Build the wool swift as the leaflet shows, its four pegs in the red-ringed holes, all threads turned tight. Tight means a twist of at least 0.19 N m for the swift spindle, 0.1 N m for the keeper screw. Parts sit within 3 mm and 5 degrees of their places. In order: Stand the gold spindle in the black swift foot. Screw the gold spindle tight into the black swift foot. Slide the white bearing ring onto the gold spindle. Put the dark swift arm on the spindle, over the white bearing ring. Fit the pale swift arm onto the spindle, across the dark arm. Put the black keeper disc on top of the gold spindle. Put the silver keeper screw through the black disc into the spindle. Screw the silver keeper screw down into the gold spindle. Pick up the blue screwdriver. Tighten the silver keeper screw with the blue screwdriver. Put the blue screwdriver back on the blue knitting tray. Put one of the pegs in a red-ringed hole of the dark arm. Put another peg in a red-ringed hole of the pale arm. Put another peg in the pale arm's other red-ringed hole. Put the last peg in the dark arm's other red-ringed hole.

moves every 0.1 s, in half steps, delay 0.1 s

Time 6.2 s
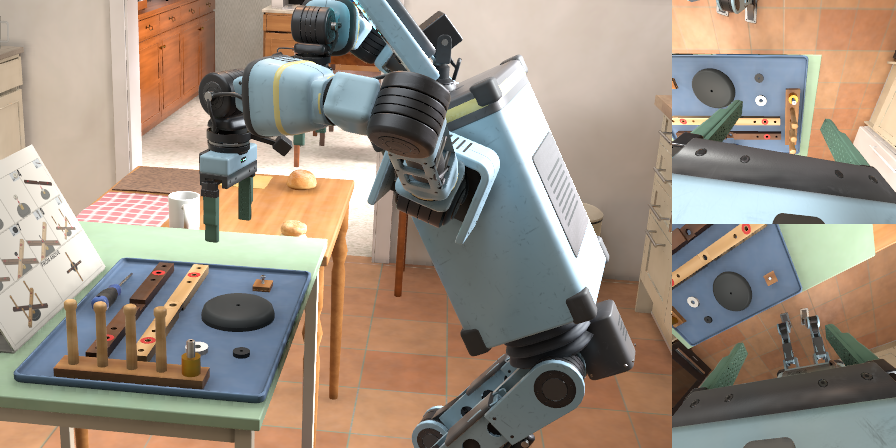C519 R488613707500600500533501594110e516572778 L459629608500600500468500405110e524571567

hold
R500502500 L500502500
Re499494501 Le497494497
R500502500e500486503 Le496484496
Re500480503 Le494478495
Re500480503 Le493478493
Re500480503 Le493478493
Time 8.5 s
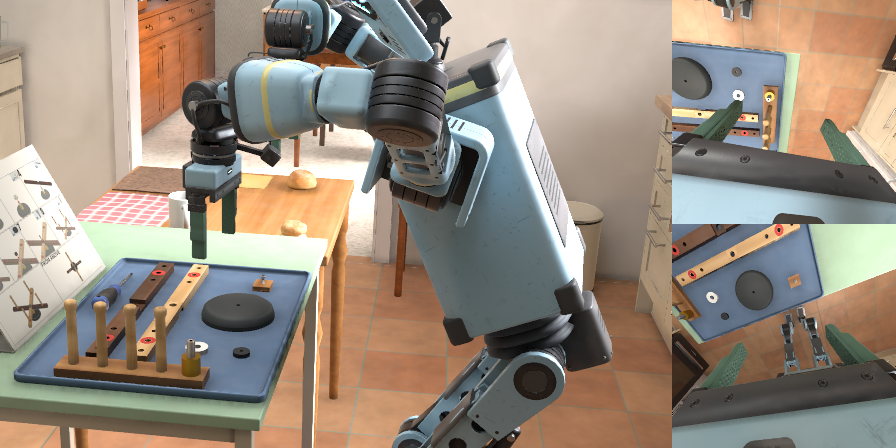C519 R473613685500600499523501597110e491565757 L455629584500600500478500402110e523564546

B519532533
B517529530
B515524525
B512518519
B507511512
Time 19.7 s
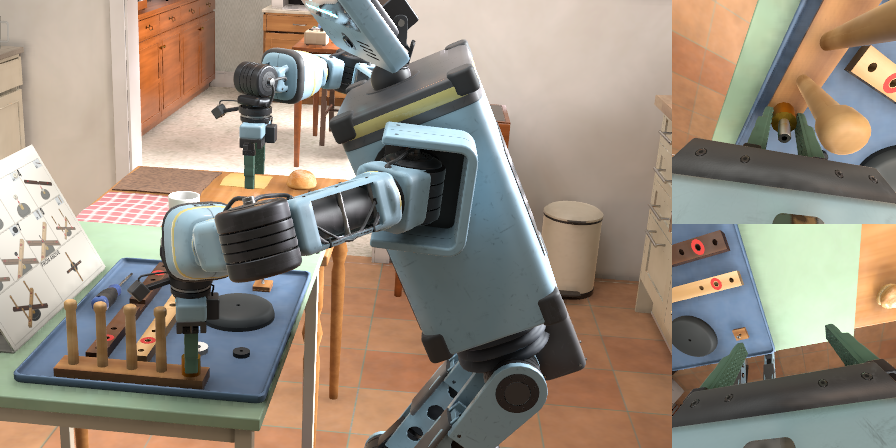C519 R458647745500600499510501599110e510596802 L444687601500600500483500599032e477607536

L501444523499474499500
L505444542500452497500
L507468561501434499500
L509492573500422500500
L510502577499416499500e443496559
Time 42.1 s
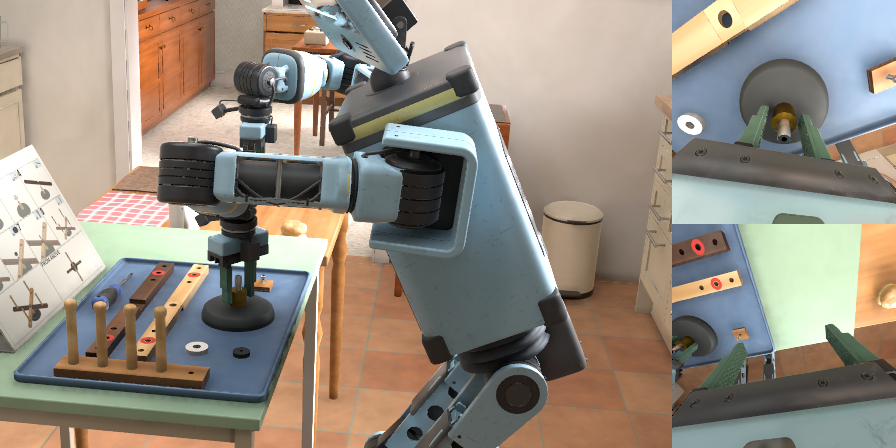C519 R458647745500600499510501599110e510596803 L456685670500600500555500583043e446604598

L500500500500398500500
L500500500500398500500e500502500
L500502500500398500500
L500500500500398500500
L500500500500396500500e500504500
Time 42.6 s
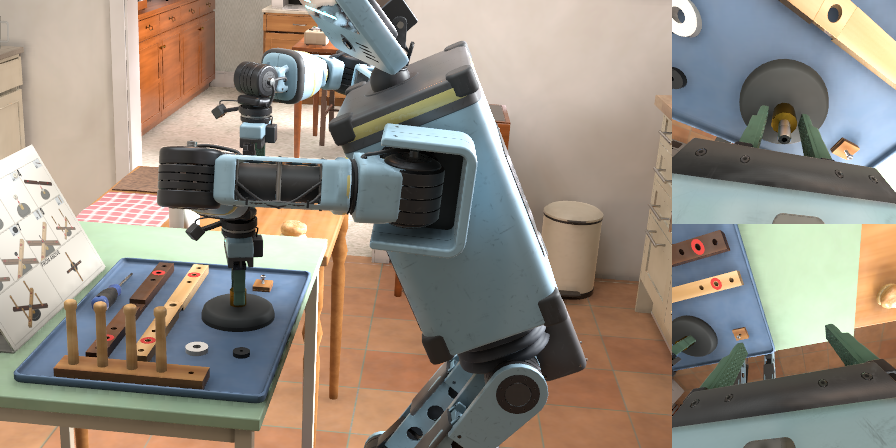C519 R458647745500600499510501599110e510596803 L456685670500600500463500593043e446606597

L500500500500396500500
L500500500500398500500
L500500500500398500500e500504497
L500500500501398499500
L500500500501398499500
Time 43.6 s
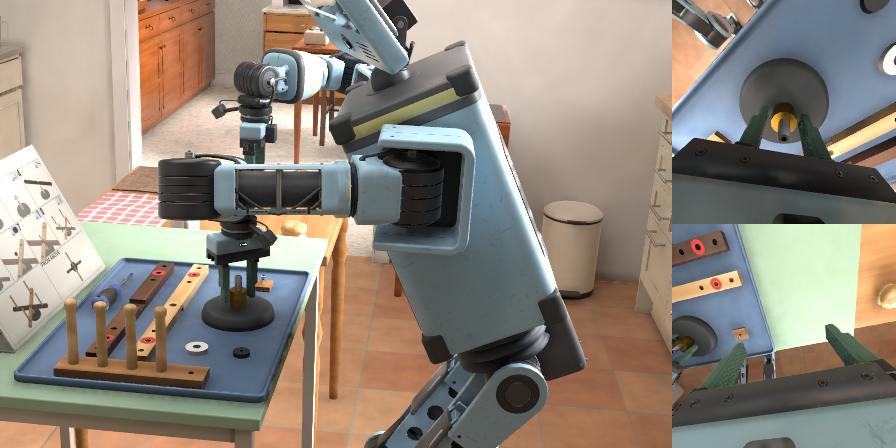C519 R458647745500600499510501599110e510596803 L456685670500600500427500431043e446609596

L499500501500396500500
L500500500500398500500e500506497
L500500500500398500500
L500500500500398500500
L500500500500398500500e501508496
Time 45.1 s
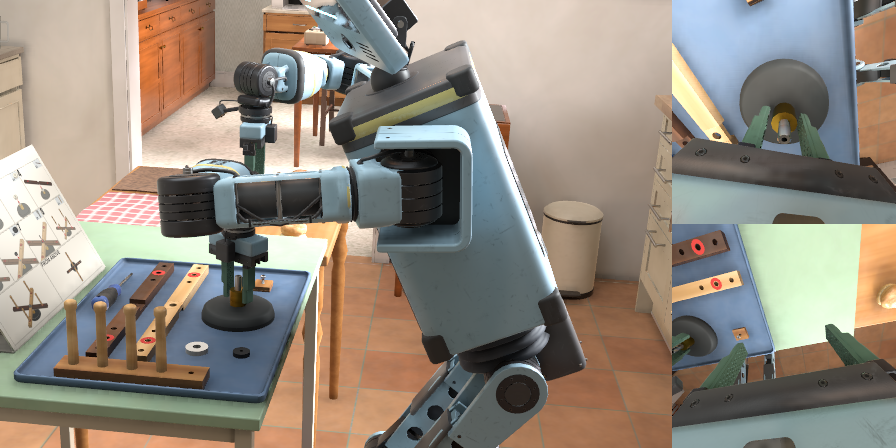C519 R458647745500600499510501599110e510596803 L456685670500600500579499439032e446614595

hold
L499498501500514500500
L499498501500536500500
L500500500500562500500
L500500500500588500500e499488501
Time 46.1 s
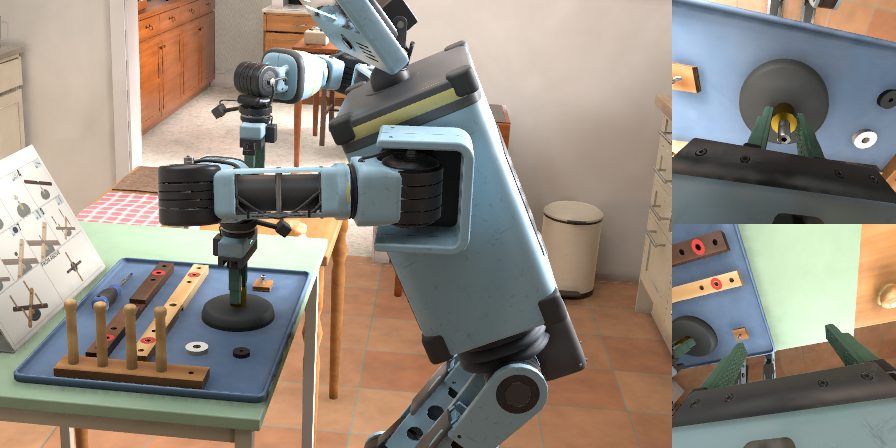C519 R458647745500600499511501599110e510596803 L456685670500600499464500407032e446610596

L500500500500610500500e499488501
L500500500500612500500
L500500500500612500500
L500500500500610500500e500490503
L500500500500610500500
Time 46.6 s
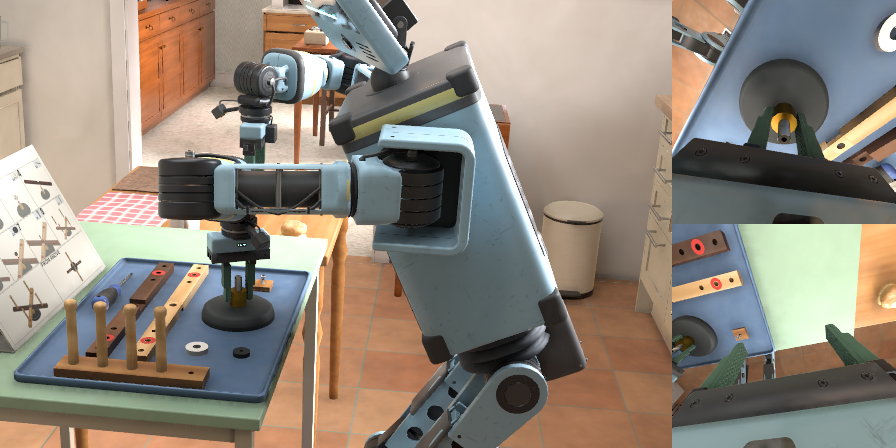C519 R458647745500600499510501599110e510596803 L456685670500600499403500475032e446609597

L500500500500610500500
L500500500500610500500e499490501
L500500500500610500500
L500500500500612500500
L500500500500612500500e500492500
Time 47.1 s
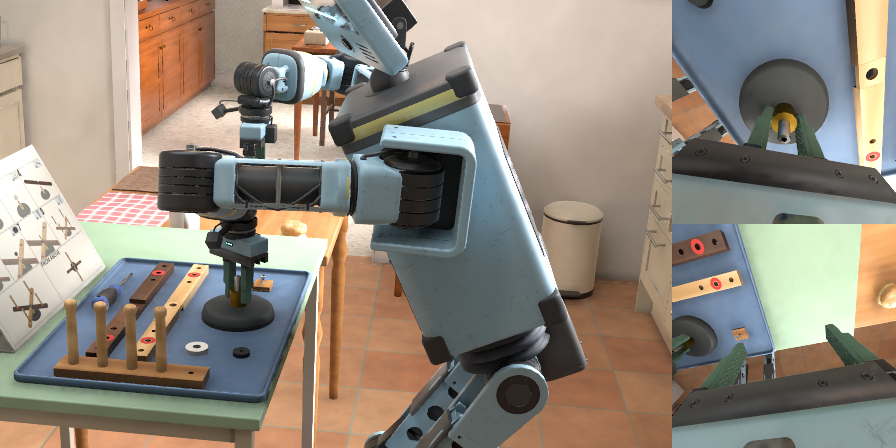C519 R458647745500600499510501599110e510597803 L456685670500600500437500578032e446606597

L500500500500610500500
L500500500500610500500e500490503
L500500500500610500500
L500500500500610500500
L500500500500610500500e500494500
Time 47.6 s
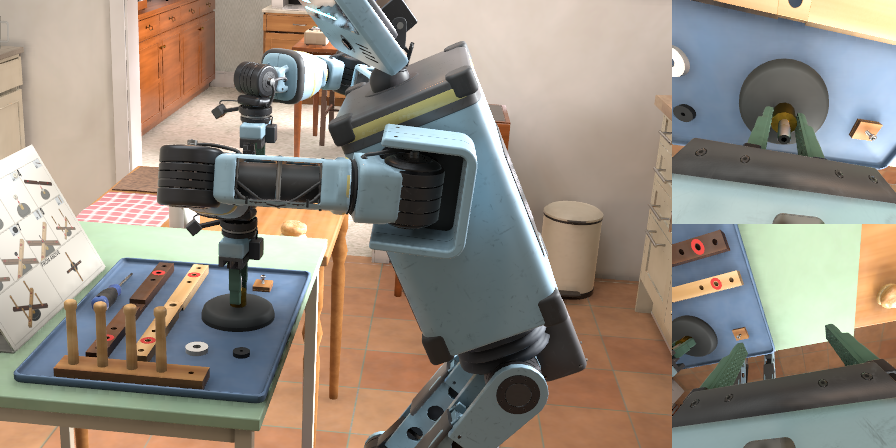C519 R458647745500600499510501599110e510597803 L456685670500600500536500593032e446604598

L500500500500612500500
L500500500500612500500
L500500500500598500500e500492503
L500500500500576500500
L500500500500548500500
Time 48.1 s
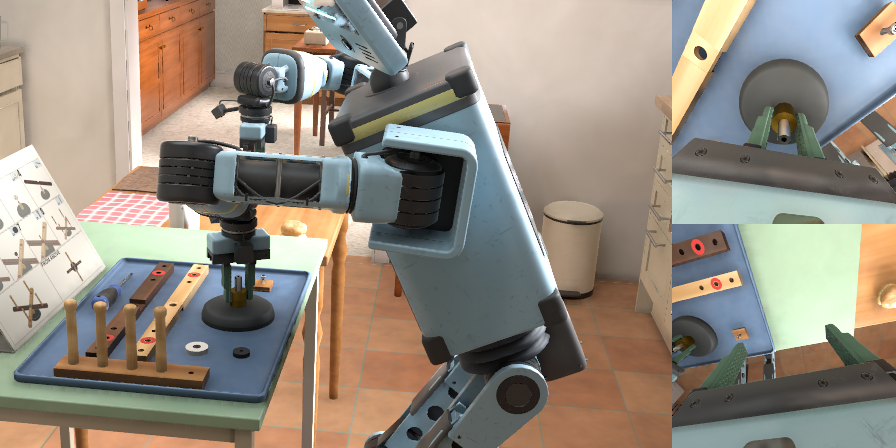C519 R458647745500600499510501599110e510597803 L456685670500600500596500527032e446603598

L500500500500520500500
hold
hold
L500500500500500500512
hold
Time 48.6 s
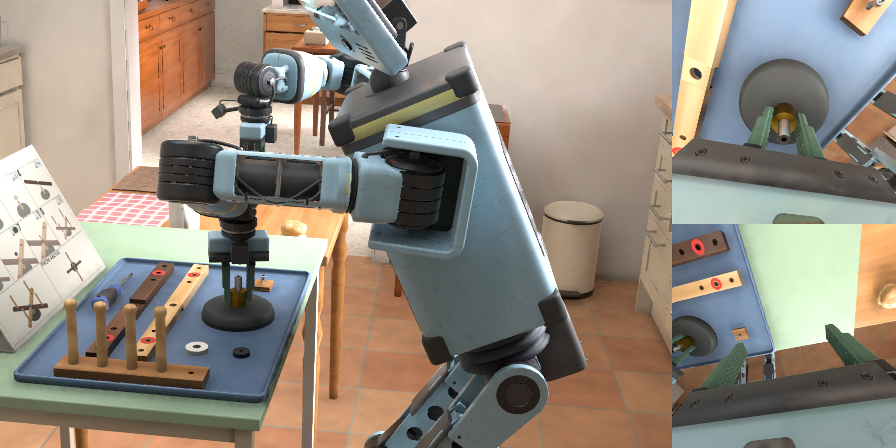C519 R458647745500600499510501599110e510597803 L456685670500600500598500518038e446603598

hold
hold
L500500500500496500500
L500500500500478500500
L500500500500456500500
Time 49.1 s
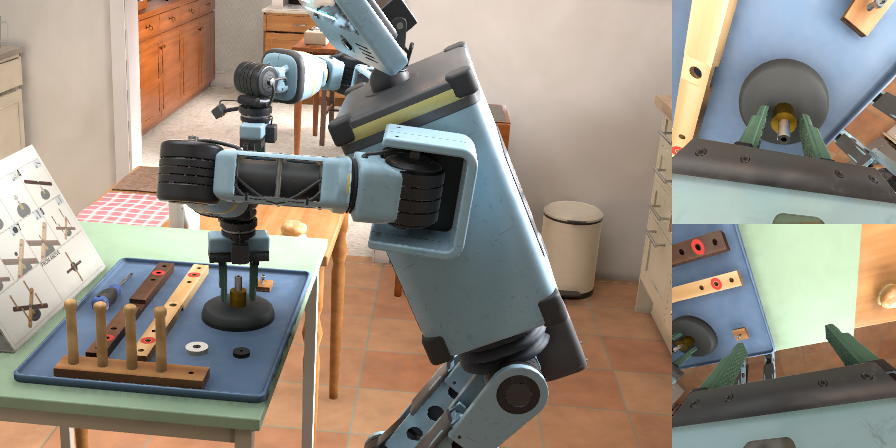C519 R458647745500600499510501599110e510597803 L456685670500600500597500525044e446603598

L500500500500428500500e500500500
L500500500500408500500
L500500500500400500500
L500500500500398500500e500500500
L500500500500396500500
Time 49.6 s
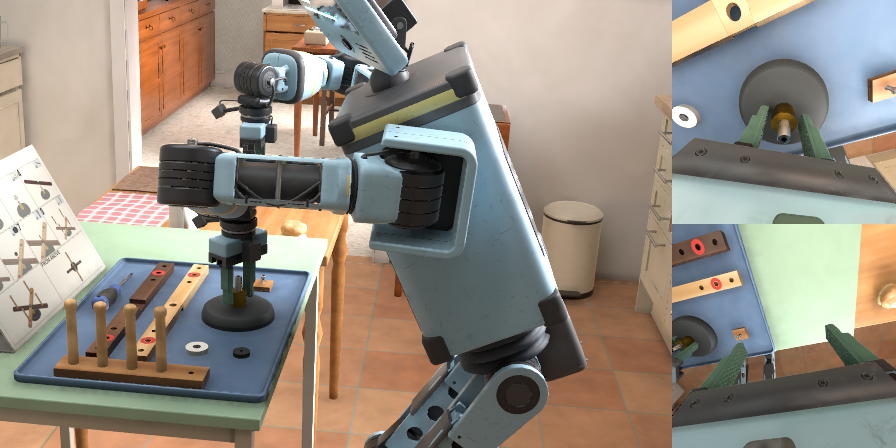C519 R458647745500600499510501599110e510597803 L456685670500600500555500583044e446604598

L500500500500396500500
L500500500500398500500
L500500500500398500500e500504500
L500500500500398500500
L500500500500398500500
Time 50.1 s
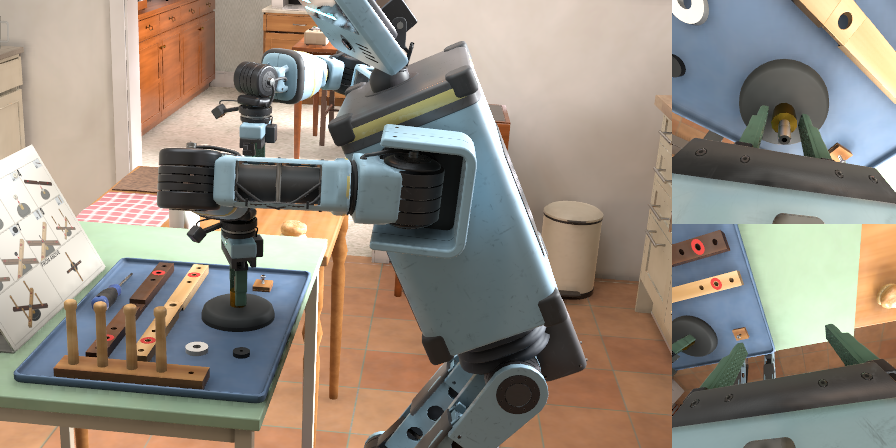C519 R458647745500600499510501599110e510597803 L456685670500600500453500588044e446606597

L500500500500396500500e500504500
L500500500500396500500
L500500500500398500500
L500500500500398500500e500504497
L500500500501398499500
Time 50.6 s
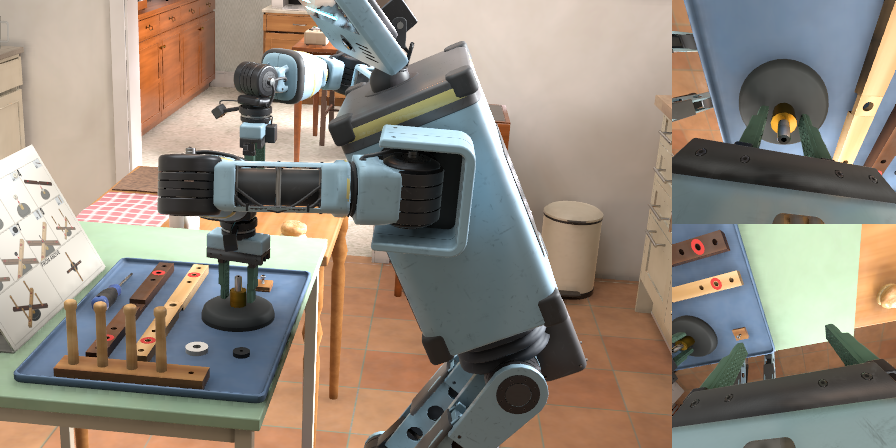C519 R458647745500600499510501599110e510597803 L456685670500600500401500511044e446607597

L500500500501398499500
L500500500500396500500e500506500
L500500500500396500500
L500500500500398500500e501508501
L500500500499398499500
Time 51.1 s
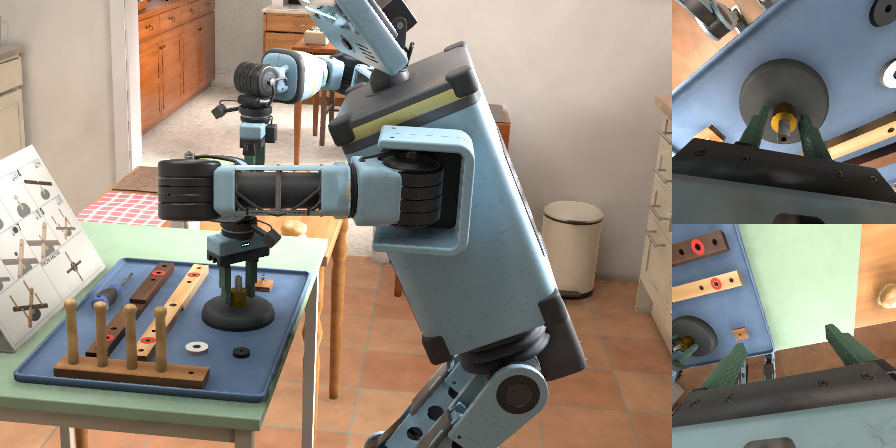C519 R458647745500600499510501599110e510596803 L456685670500600500435500424044e446610596

L500500500500398500500e500506500
L500502500500398500500
L499500501500396500500
L500498500500400500500e501508499
L500500500500420500500
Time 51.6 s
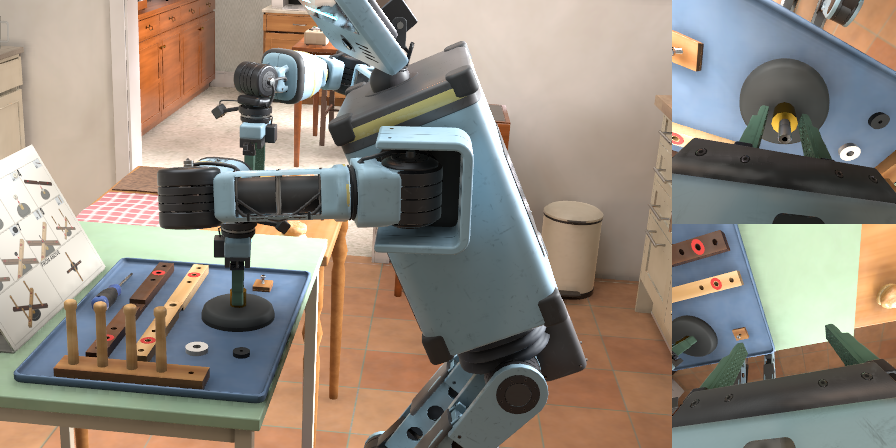C519 R458647745500600499510501599110e510597803 L456686670500600499517499402044e446612596

L500500500500442500500
L500500500500468500500
hold
hold
L500502500500500500492
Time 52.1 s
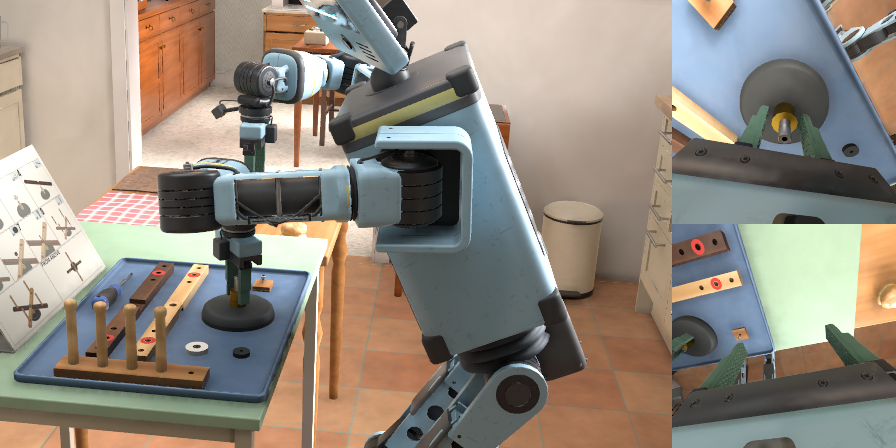C519 R458647745500600499510501599110e510596803 L456685670500600499552499414044e446613596

hold
L500500500500500500492
hold
L499500501501500501492
hold
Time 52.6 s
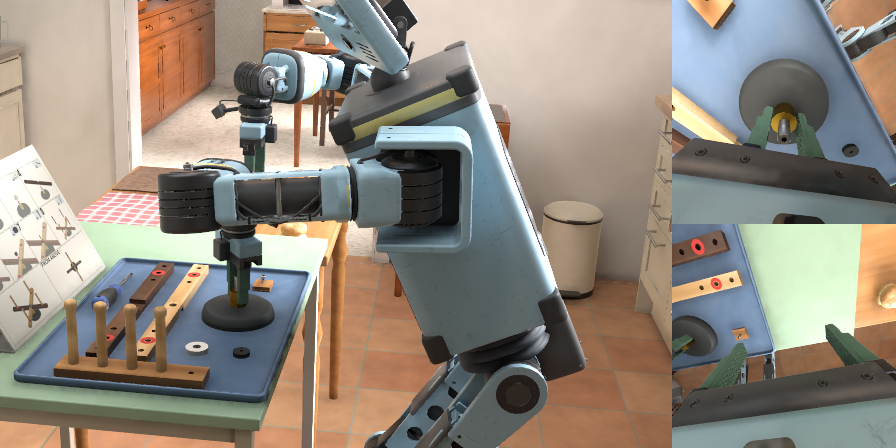C519 R458647745500600499510501599110e510596803 L456686670500600499552499414032e446613595

L500500500500504500500
L500500500500524500500e499490501
L500500500500548500500
L500500500500576500500
L500500500500598500500e500490503
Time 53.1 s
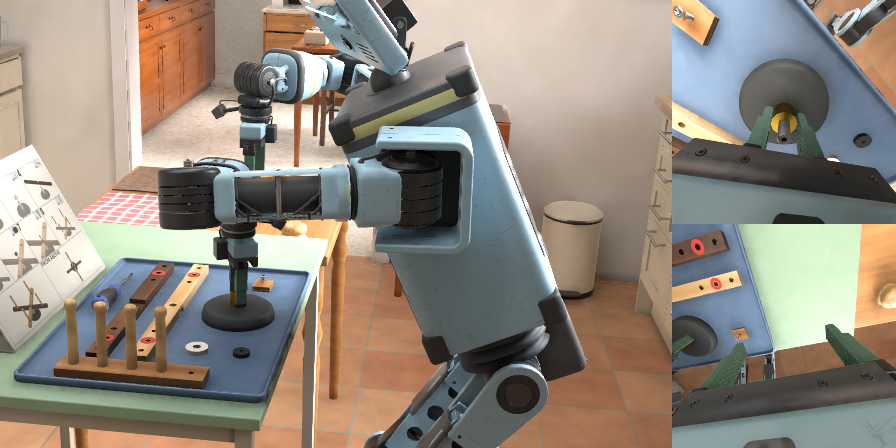C519 R458647745500600499510501599110e510596803 L456686670500600499519499402032e446612596

L500500500500608500500
L500500500500610500500
L500500500500610500500e499486501
L500500500500610500500
L500500500500610500500
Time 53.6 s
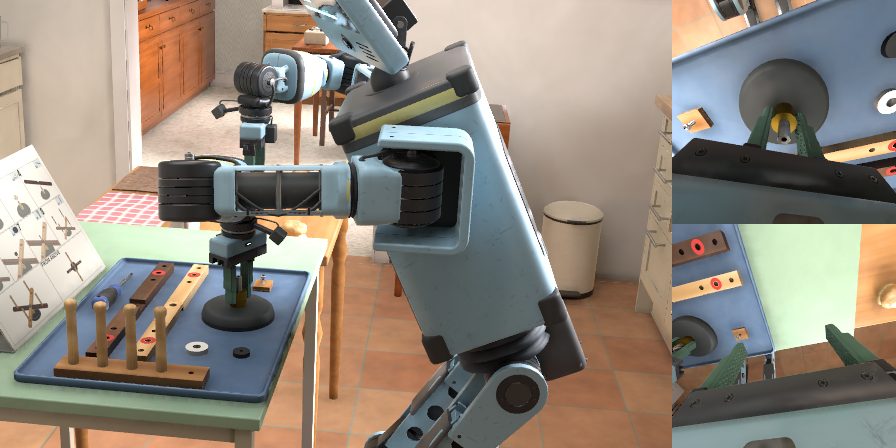C519 R458647745500600499510501599110e510596803 L456686670500600500426500433032e446609597

L500500500500610500500e500492503
L500500500500610500500
L500500500500610500500
L500500500500610500500e500490503
L500500500500610500500
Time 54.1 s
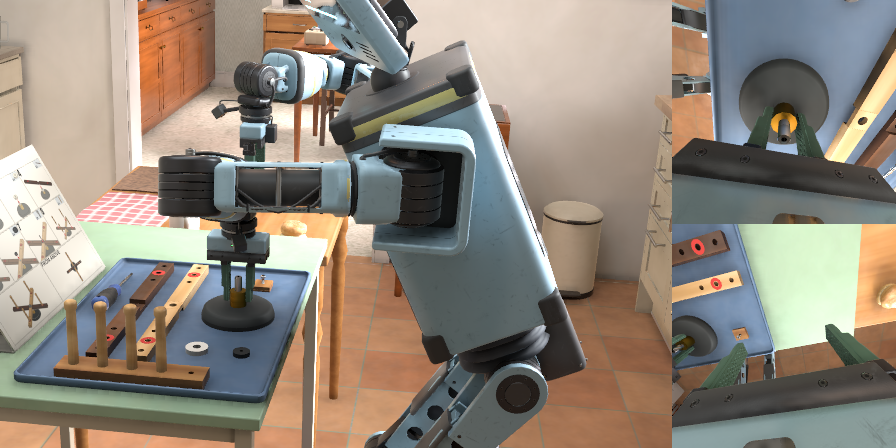C519 R458647745500600499510501599110e510596803 L456686670500600500405500531032e446607597

L500500500500610500500
L500500500500610500500e499492501
L500500500500610500500
L500500500500610500500e500492503
L500500500500610500500
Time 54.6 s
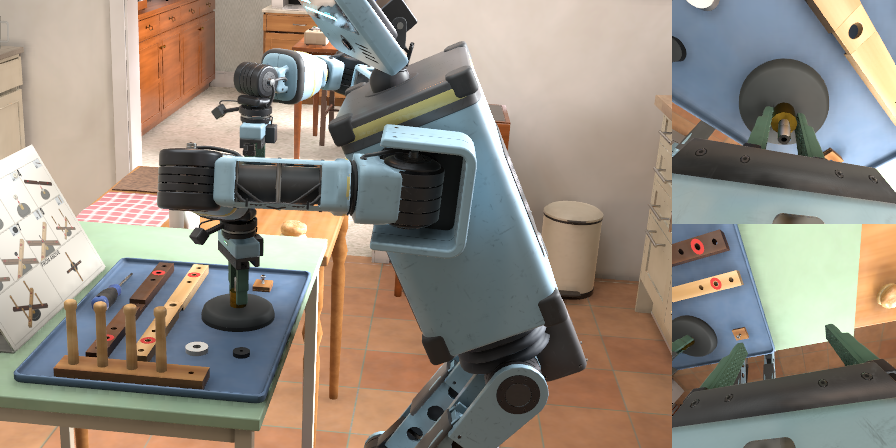C519 R458647745500600499510501599110e510597803 L456686670500600500468500595032e446606598

L500500500500610500500
L500500500500610500500e500492503
L500500500500610500500
L500500500500610500500
L500500500500606500500e500494503
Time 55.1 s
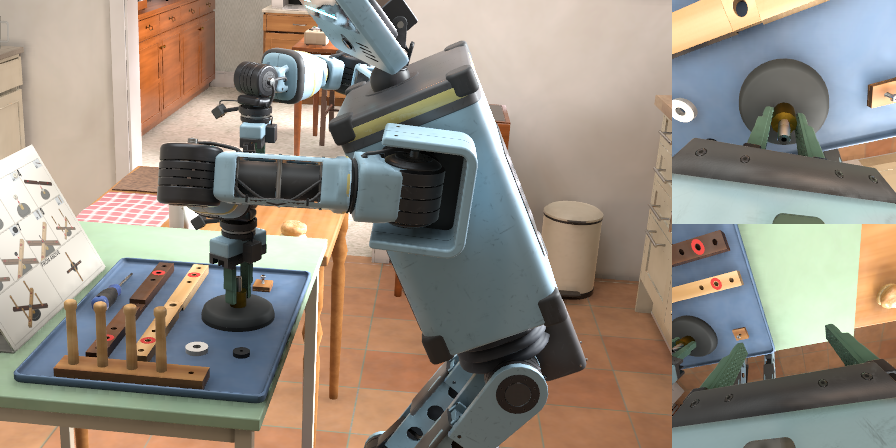C519 R458647745500600499510501599110e510596803 L456686670500600500566500575032e446604598

L500500500500588500500
L500500500500566500500
L500500500500544500500
L500500500500528500500
L500500500500516500500
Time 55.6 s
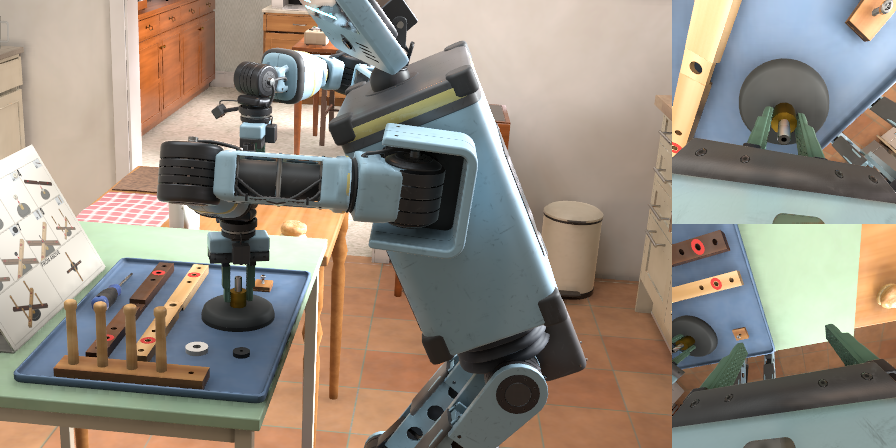C519 R458647745500600499510501599110e510596803 L456686670500600499598500522032e446603599

hold
hold
L500500500500502500513
hold
hold
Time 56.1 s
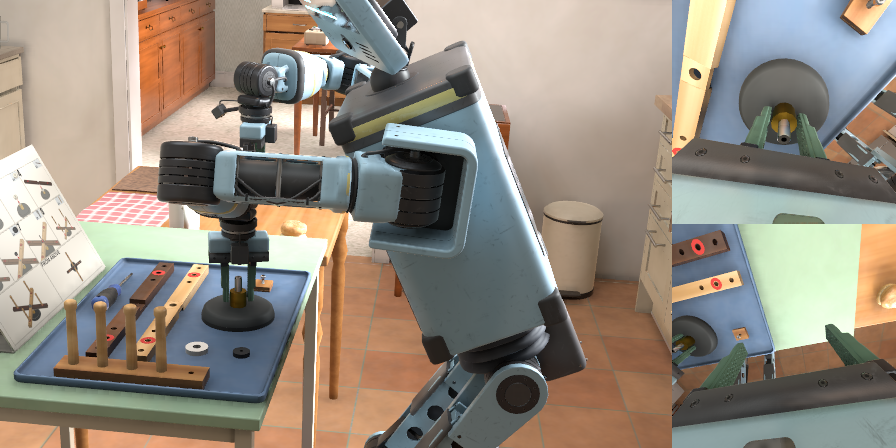C519 R458647745500600499510501599110e510596803 L456686670500600499599500517045e446603599

hold
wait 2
L500480500
L500458500e503470497
L499438499500498500500e504458490
L498430493500496500500e506456484
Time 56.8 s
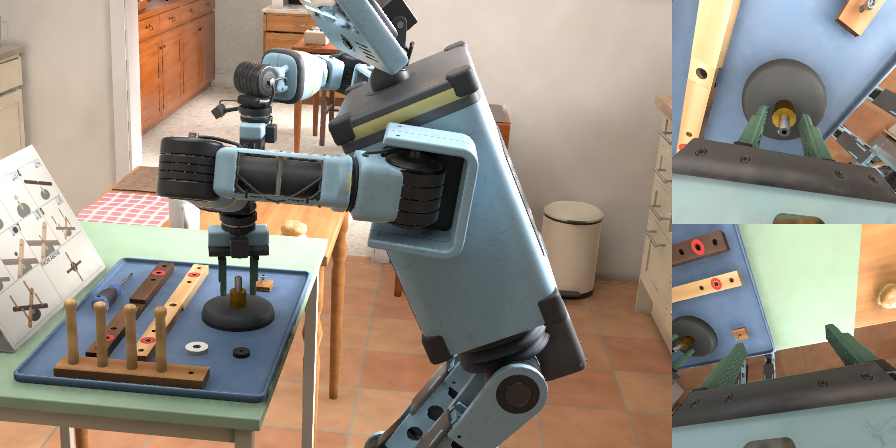C519 R458647745500600499510501599110e510596803 L456679670500600500599500517045e446598597

L490446469500488500500
L479472446500478500515
L474506425500472500500
L471524416500468500500
L471534416500468500500e518514424
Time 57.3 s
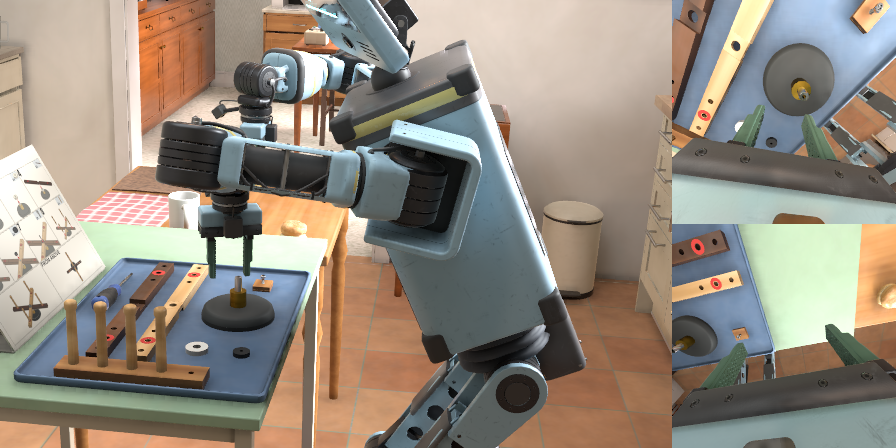C519 R458647745500600499510501599110e510596803 L452671659500600500595500532059e448594585

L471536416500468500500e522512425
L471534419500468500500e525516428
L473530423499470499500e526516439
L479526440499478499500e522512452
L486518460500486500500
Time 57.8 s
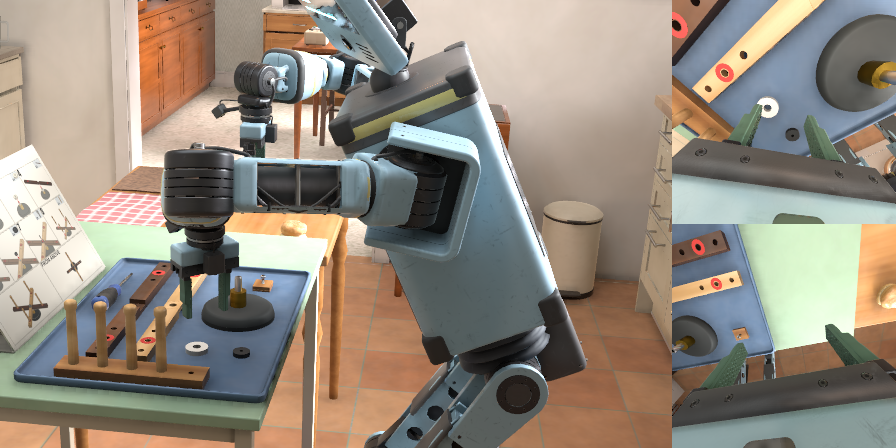C519 R458647745500600499510501599110e510596803 L443681634501600500580500560060e455599562

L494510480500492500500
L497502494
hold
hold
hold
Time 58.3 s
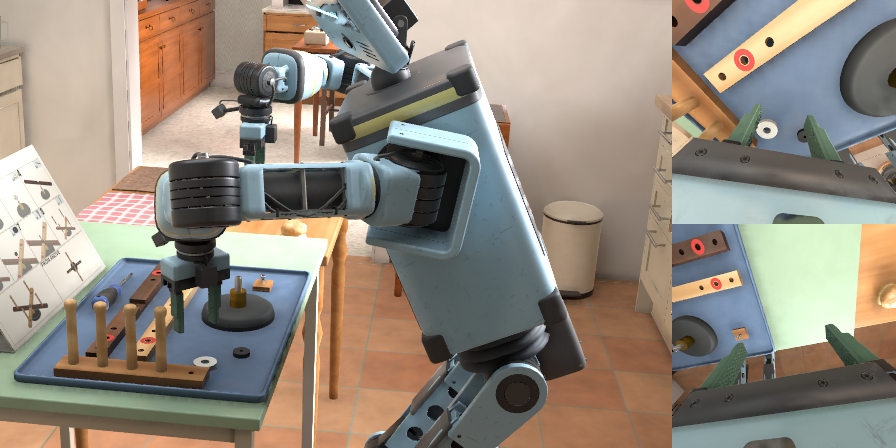C519 R458647745500600499510501599110e510596803 L442682631501600500577500564060e456599560

L501500496500482500500
L504500490500460500500
L508500483500438500500
L509498481500422500500e511498483
L509500478500414500500
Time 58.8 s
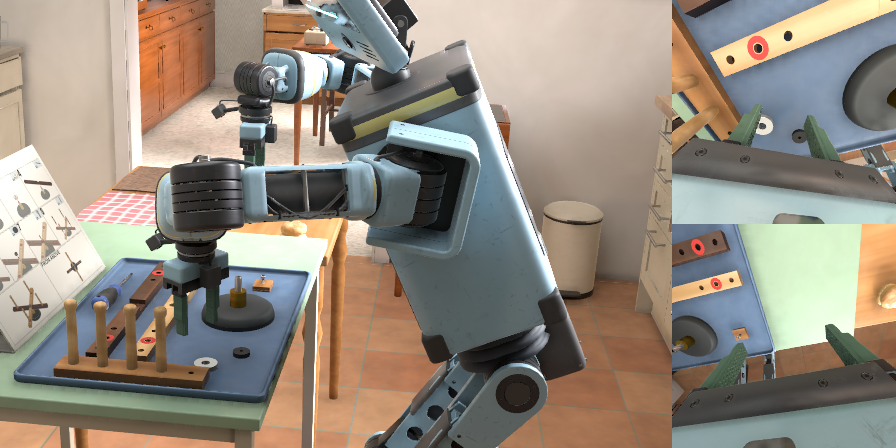C519 R458647745500600499510501599110e510596803 L443682628501600500549500587060e458600557

L509500478500414500500
L508500477499412501500
L510500477500412500500e515500481
L510500477500412500500
L508500477500412500500
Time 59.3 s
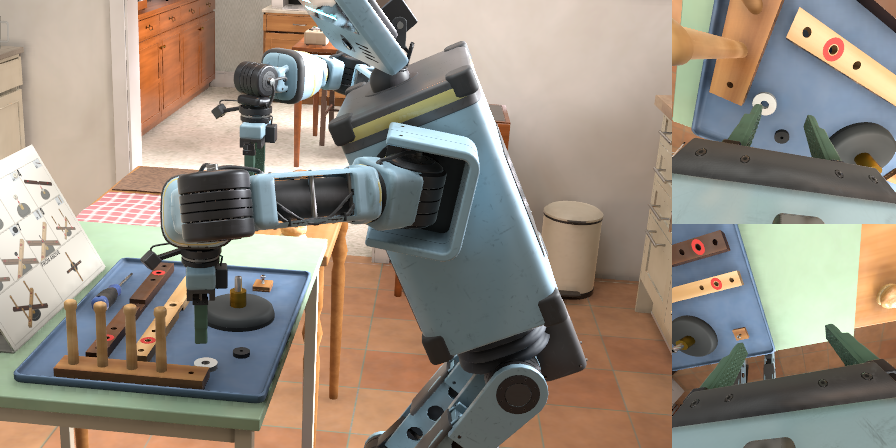C519 R458647745500600499510501599110e510597803 L445682622500600500477500597060e462601552

L509500478500414500500
L509500478500420500500e515502484
L506500484500436500500
L504500490500456500500
L503500494500478500500
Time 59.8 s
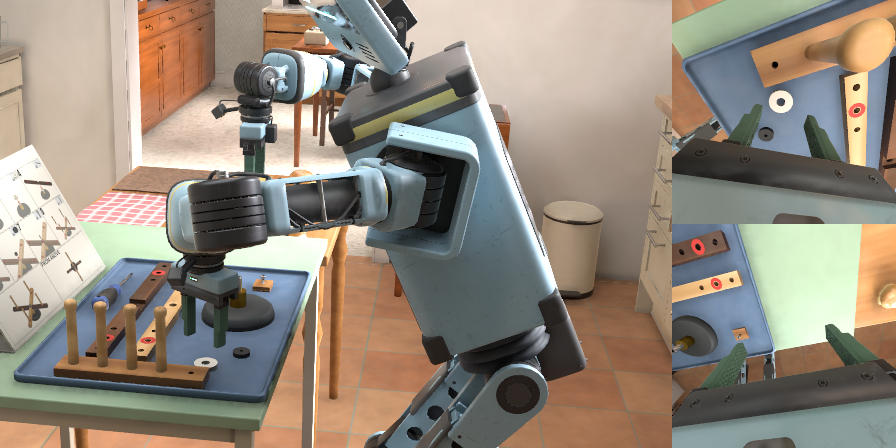C519 R458647745500600499510501599110e510596803 L447682616500600500415500552060e466602546

L500500497500492500500
hold
hold
L500518500
L501536499
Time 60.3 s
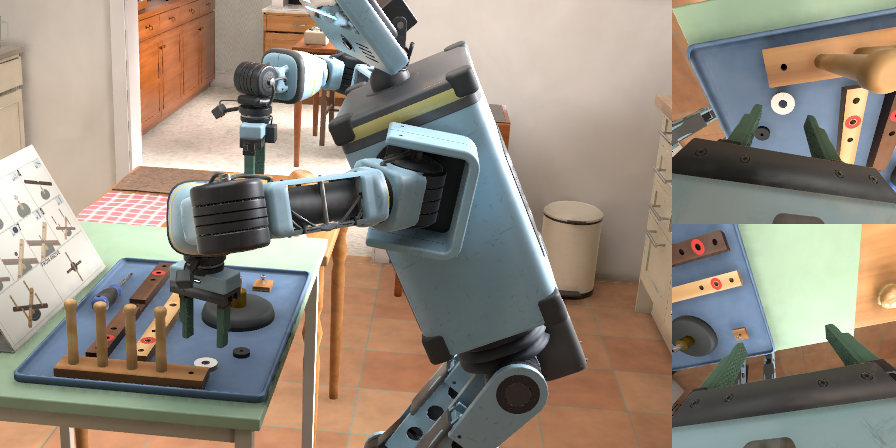C519 R458647745500600499510501599110e510596803 L448683616500600500411500546060e466603546

L503544500
L500542500
L500532500
L500522500
hold
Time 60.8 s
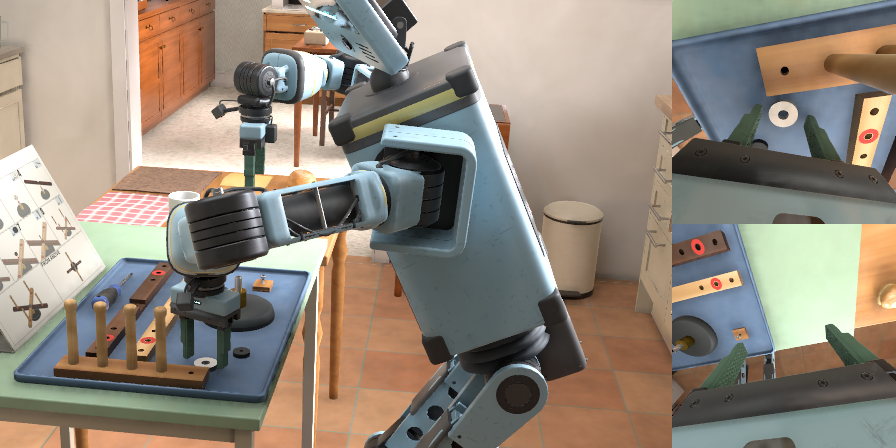C519 R458647745500600499510501599110e510596803 L448692616500600499411500546060e465608547

hold
L501500501501500499460
L500500500501500499460
L500500500500500500460
L500500500500500500463
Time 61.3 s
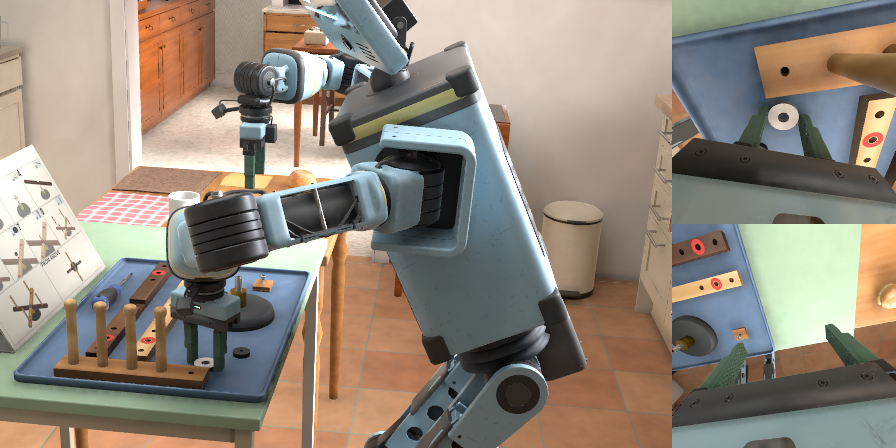C519 R458647745500600499510501599110e510596803 L448694616500600500411500546037e465608547

hold
hold
L500476503e500482500
L502452510e497470506
L503442535
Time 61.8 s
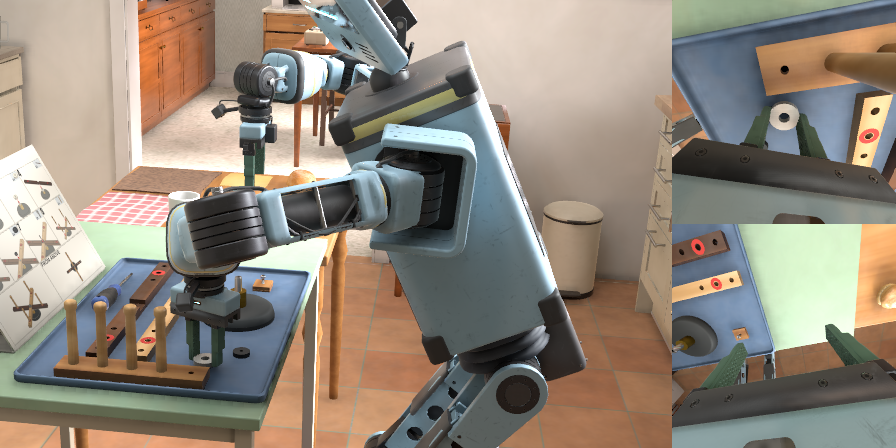C519 R458647745500600499510501599110e510596803 L448690616500600500411500546036e465607547

L505442562
L508450583
L508462594
L508468597e452480594
L507470596500500500500
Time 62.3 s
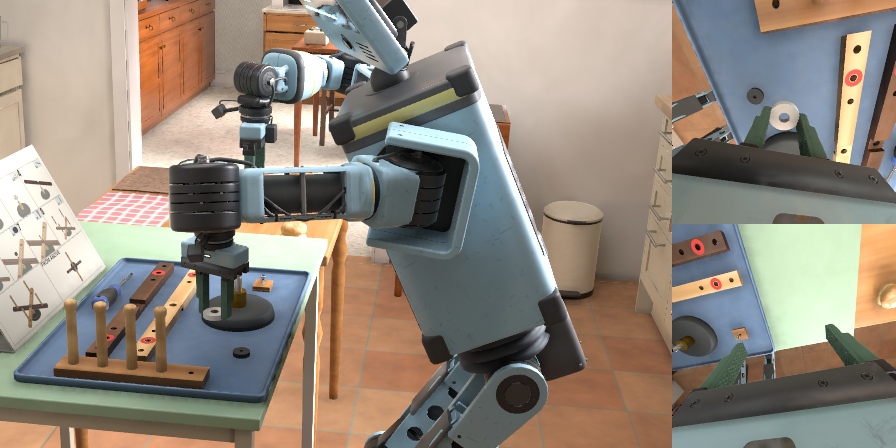C519 R458647745500600500511500599110e510596803 L450676639500600500411501546036e454599565

L508474583
L507478566
L505484548500500500500
L501490534
L501494523
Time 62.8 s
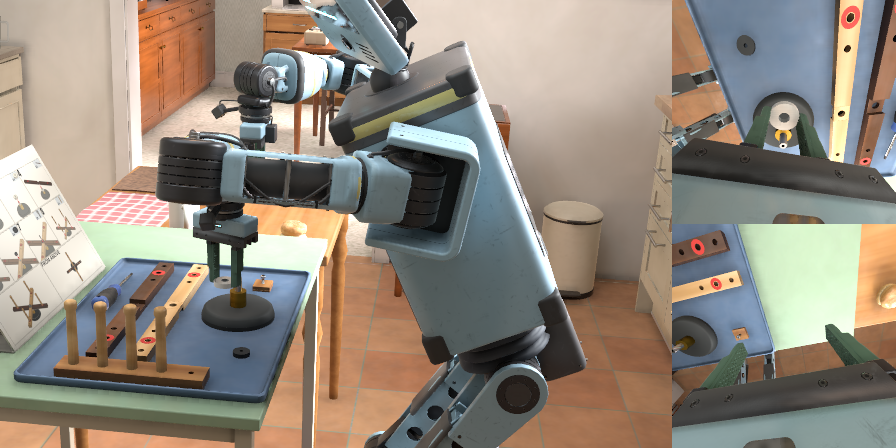C519 R458647745500600500510500599110e510596803 L452671656500600499411501546036e448597582

L502496513
L500498506
hold
L500500500
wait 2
L506500514
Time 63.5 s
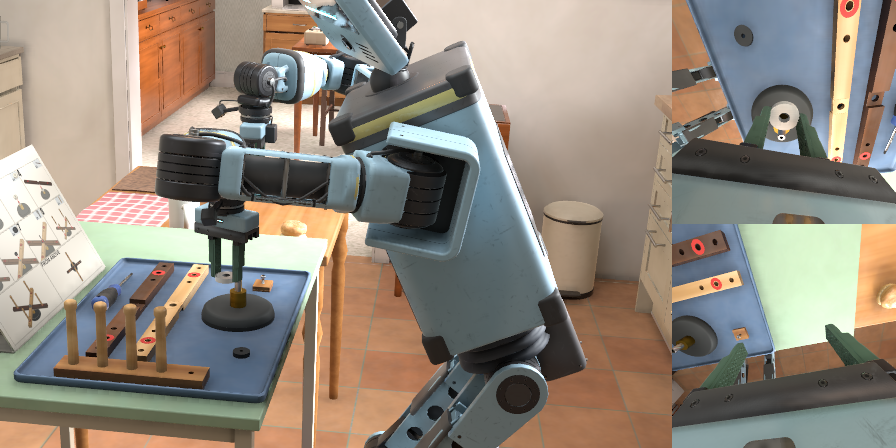C519 R458647745500600499510501599110e510596803 L452670658500600499411501546036e448597583

L510500531
L515500543e493492546
L515500546e494494548
L513504539
L510510528
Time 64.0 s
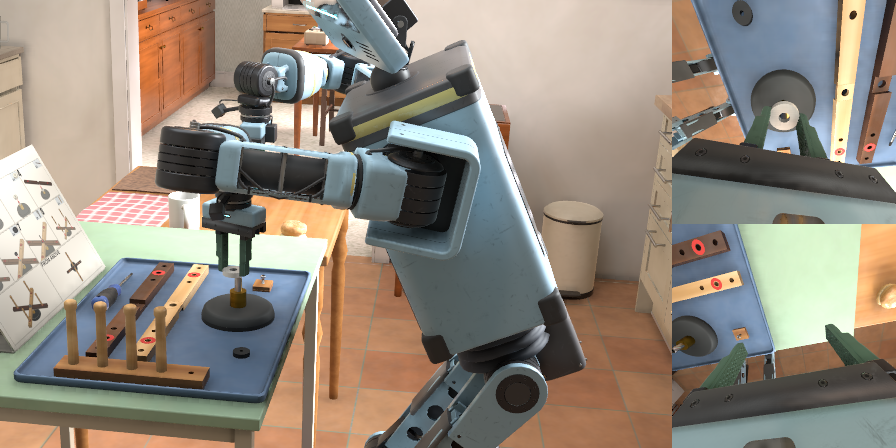C519 R458647745500600499510501599110e510597803 L455670667500600499411501546036e446597594

L505508515
L502512504
L499512499
L499512499
L500508500
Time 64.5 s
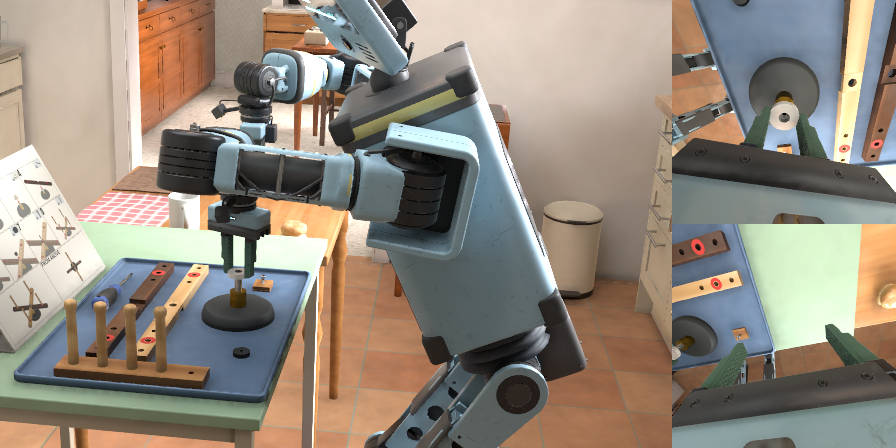C519 R458647745500600499510501599110e510597803 L456673670500600499411500546036e446599596

hold
hold
L500508500
L500516500
L500520500
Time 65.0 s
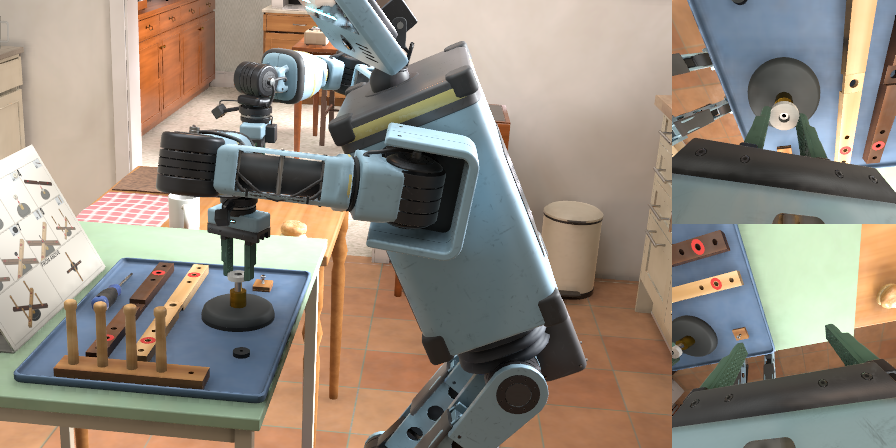C519 R458647745500600499510501599110e510597803 L456675670500600499411500546036e446599597

L500520500
L500520500
L500516500
L500508500
L500502500500500500516
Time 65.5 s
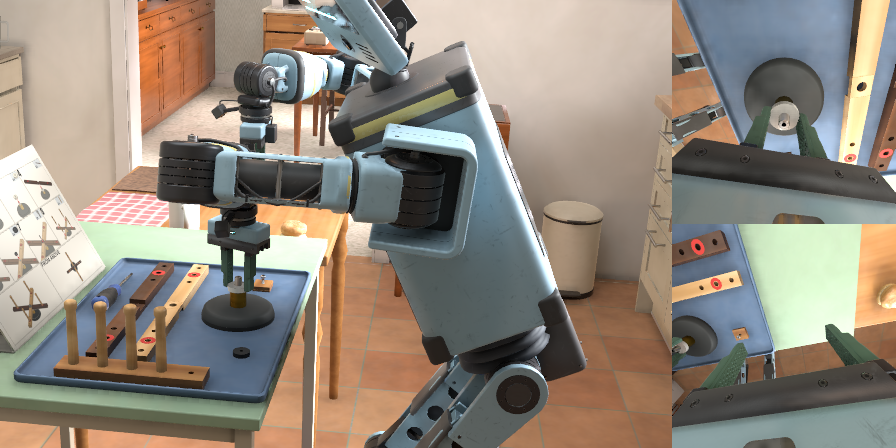C519 R458647745500600499510501599110e510597803 L456680670500600499411500546036e446603597

hold
hold
hold
hold
hold
R505514483500500500460 L500480500
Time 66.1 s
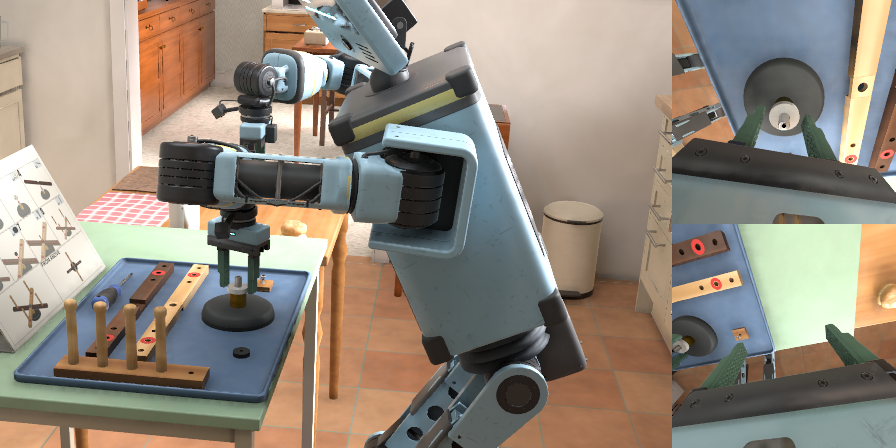C519 R458647745500600499510501599110e510597803 L456680670500600499411501546052e446603597

R510530463500500500460 L499458501
R513546444500500500460e462500482 L485444502500496500500e504464496
R515558430500500500460e448502471 L465444506500492500500e504466496
R517562423500500500460e439510466 L437472510500486500500e501488501
R518564421500500500470e435518462 L414506514500480500500e498512511
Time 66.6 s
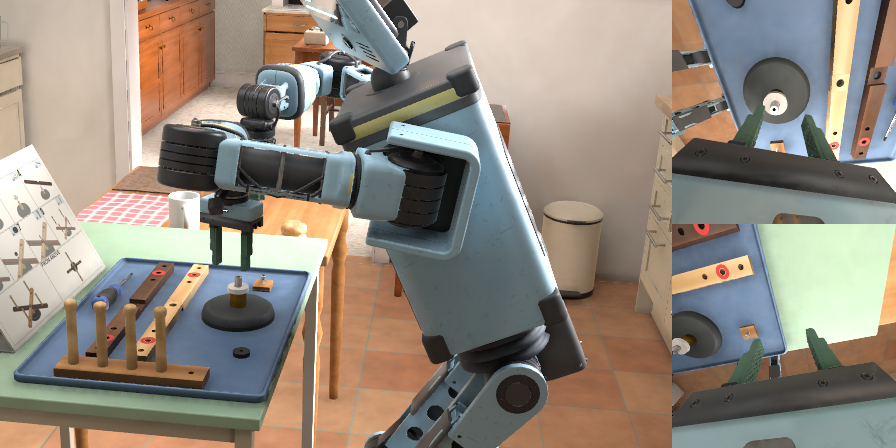C519 R461658732500600500511500599053e502597799 L451668671500600500409500543052e446596596

R517562423e434520456 L406524517500480500500e497522519
R518558427 L406526517501480501500e497524527
R514548437 L406526517501480501500e498524528
R512540451 L406528517501480501500e498528541
R507528466 L409528517500480500500e501528547
